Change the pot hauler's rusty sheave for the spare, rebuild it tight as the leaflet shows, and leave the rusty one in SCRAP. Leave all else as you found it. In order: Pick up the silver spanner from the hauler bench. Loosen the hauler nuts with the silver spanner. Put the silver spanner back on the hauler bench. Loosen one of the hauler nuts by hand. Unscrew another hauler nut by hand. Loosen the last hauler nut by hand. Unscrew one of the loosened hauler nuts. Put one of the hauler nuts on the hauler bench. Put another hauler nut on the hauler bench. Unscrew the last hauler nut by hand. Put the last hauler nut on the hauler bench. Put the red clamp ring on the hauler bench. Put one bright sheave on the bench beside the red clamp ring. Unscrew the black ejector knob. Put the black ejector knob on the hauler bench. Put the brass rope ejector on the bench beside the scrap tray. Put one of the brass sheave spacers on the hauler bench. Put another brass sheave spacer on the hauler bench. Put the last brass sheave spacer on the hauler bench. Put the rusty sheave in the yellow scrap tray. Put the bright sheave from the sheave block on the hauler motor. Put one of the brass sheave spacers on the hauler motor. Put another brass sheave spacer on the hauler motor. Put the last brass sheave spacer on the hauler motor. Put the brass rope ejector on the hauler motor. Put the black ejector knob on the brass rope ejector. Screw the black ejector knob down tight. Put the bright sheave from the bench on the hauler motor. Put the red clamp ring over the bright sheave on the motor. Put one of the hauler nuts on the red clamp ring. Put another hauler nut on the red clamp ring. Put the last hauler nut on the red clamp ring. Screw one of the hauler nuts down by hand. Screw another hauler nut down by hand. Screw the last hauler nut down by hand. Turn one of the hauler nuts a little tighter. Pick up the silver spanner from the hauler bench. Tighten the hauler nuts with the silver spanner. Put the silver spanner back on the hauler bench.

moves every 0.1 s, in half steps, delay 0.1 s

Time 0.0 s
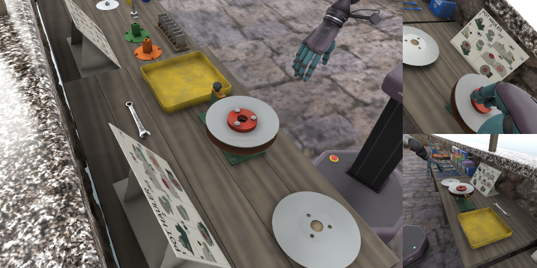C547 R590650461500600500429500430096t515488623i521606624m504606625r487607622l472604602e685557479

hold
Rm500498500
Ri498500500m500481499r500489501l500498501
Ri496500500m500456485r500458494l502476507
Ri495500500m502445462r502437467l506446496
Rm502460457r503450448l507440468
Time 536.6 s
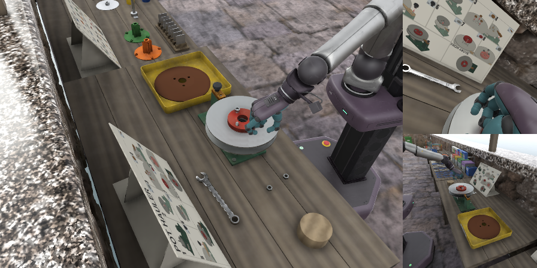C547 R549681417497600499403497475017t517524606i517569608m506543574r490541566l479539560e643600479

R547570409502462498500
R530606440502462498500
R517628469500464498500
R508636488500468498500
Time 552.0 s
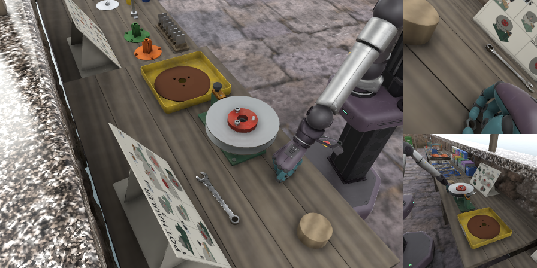C547 R573724409499600500422499438005t518532606i518560608m507544563r490542556l478541551e636607469

R500414502500492500500
R500384502500490500500
R500364502500488500500
R501354504500486500500
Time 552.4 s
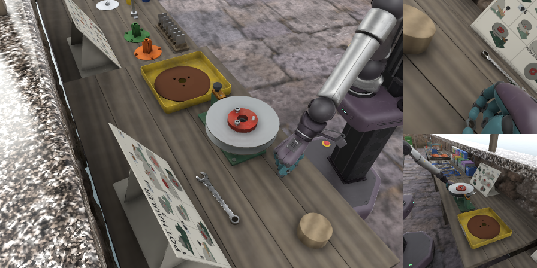C547 R572714409499600500423500436005t518532606i518560608m507545563r490543556l478542551e636603478

R497352509500484498500
R491356518500482498500
R469378542500480498500
R449406568500480500500
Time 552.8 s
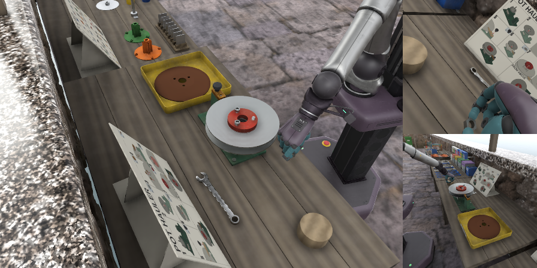C547 R572692410500600500429500430005t518532606i518560608m507545563r490543556l478542550e638597492

R427442594500482500500
R415470608500482500500
R410488615500484500500
R408496615500484500500
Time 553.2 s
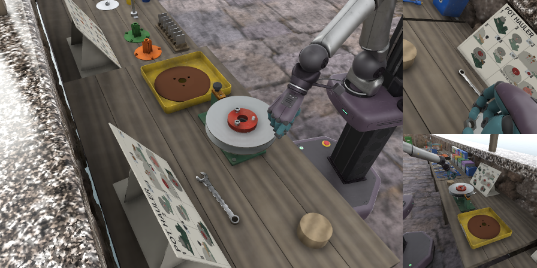C547 R562681422500600500436500423005t518532606i518560608m507545563r490543556l478542550e638596501

R413504610500484500500
R422510601500484500500
R445524572500488500500
R469534544500490500500
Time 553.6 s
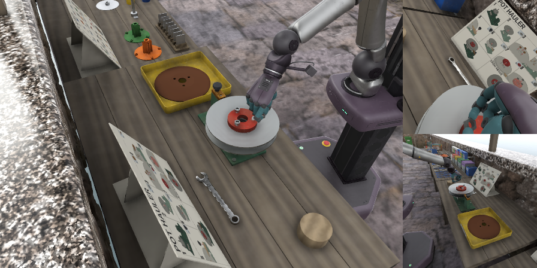C547 R549681439500600501442501418005t518532606i518560608m507545563r490543556l478542550e632598508

R487532520
hold
hold
hold
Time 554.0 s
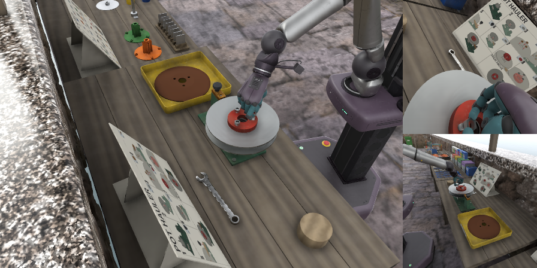C547 R545686445500600501446501416005t518532606i518560608m507545563r490543556l478542550e627600510

Rt499506497i502492495r500501500
hold
R502500502498500500500
R502502502496498503500
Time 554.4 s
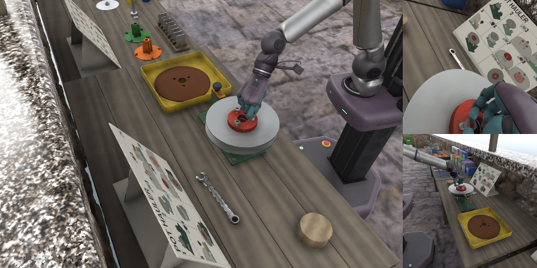C547 R545686445500600501446501416005t517532606i519560608m507545563r490543556l478542550e627600510

R502506502494496503500
R502510502494494503500
R502512502494494503500
R502514500
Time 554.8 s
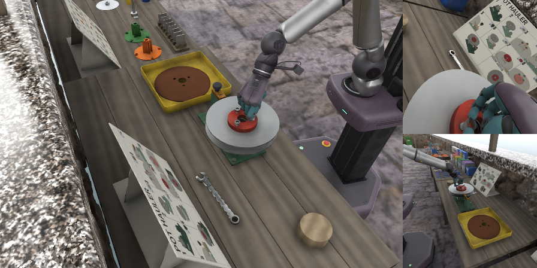C547 R545687444499600499447498415005t517532606i519560608m507545563r490543556l478542550e627600512

R502514502
hold
hold
hold
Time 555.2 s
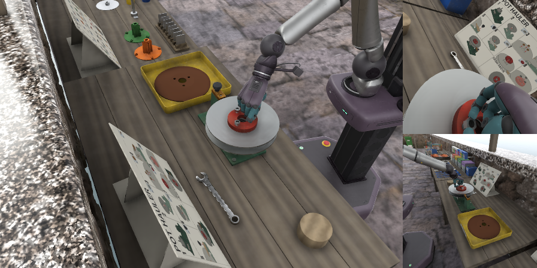C547 R545689444498600497449497414005t517533606i519560607m507545563r490543556l478542550e625600513

hold
Rt500503499i500495498
Rt500501500i500499500
Rt500498500i500502500
Rt500495501i500504500
Rt500492501i500508500m500499502r500499502l500499501
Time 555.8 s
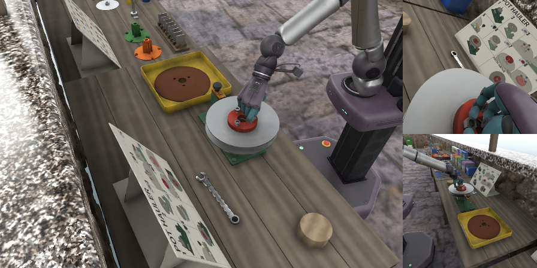C547 R545689444498600497449497414007t517531606i519562607m507545563r490543556l478542550e625600513

Ri499507500m500499506r500498504l500499503
Rt500497499r500497505l501498506
Ri499501500m500500506r500499506l501499504
Rm500500505
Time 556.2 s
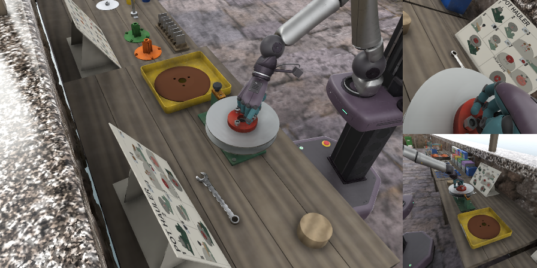C547 R545689444498600497449497414017t517525606i518569607m507544569r490540561l478540556e625600513

Rm500500504r500501503l500500502
R502492502r500500502
R502474502498504500500m499500502r500500502
R502456502498512502500l500500502
